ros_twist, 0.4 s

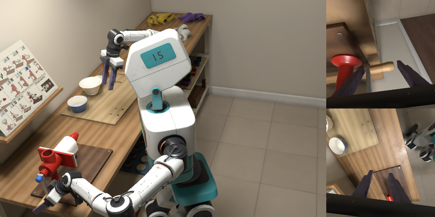R 269 -346 319, 30 0 -96, -48 86 -15, 48. L 616 108 56, 63 -35 -70, 50 87 1, 102. Base. Camera 242 1307 1264, -12 -82 -56, -98 19 -7

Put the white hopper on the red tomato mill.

right_twist: {linear: {x: 0.000, y: 0.000, z: 0.000}, angular: {x: 0.00, y: 0.00, z: 0.00}}
right_gripper: {position: 0.048}
left_twist: {linear: {x: -0.025, y: 0.016, z: 0.028}, angular: {x: 0.00, y: 0.00, z: 0.00}}
left_gripper: {position: 0.102}
cmd_vel: {linear: {x: 0.000, y: 0.000}, angular: {z: 0.000}}
